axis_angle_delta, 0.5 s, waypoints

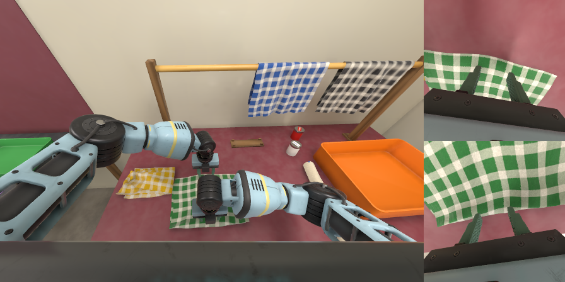R 290 8 852, 0 1 -100, 7 -100 -1, 52. L 485 28 844, -1 -1 -100, 6 -100 1, 53. Base. Head 0 45. Camera 115 0 1430, 71 0 -70, 0 -100 0

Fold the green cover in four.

right position: 0.2 0.9 -1.1; rotation: 0.01 -0.15 -0.99 2.8
left position: 0.1 -0.7 -1.5; rotation: -0.01 -0.13 -0.99 3.0
